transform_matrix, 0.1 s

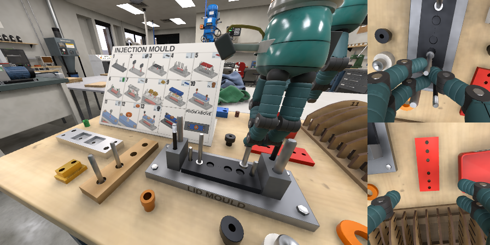R 465 -232 1016, 1 0 -100, 94 -34 1, 70, tips 0 -44 145, 12 43 147, -12 43 147. L 365 -105 964, -5 5 -100, 98 -21 -6, 0, tips 0 7 145, 12 -10 147, -12 -4 145. Base. Head 2 27. Camera 200 3 1069, 89 3 -45, 4 -100 0
right matrix: 0.345 0.939 0.010 0.465 0.939 -0.345 0.005 -0.232 0.008 0.007 -1.000 1.016; gripper: 0.070; thumb: 0.000 -0.044 0.145; index: 0.012 0.043 0.147; middle: -0.012 0.043 0.147
left matrix: 0.213 0.976 -0.047 0.365 0.976 -0.210 0.055 -0.105 0.043 -0.058 -0.997 0.964; gripper: 0.000; thumb: 0.000 0.007 0.145; index: 0.012 -0.010 0.147; middle: -0.012 -0.004 0.145
base: 0.000 0.000 0.000
head: 0.036 0.471

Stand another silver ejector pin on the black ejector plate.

right matrix: 0.345 0.939 0.009 0.465 0.939 -0.345 0.005 -0.232 0.008 0.007 -1.000 1.016
left matrix: 0.212 0.976 -0.047 0.366 0.976 -0.210 0.054 -0.105 0.043 -0.058 -0.997 0.962; thumb: 0.000 0.000 0.143; index: 0.012 -0.001 0.143; middle: -0.012 -0.003 0.144
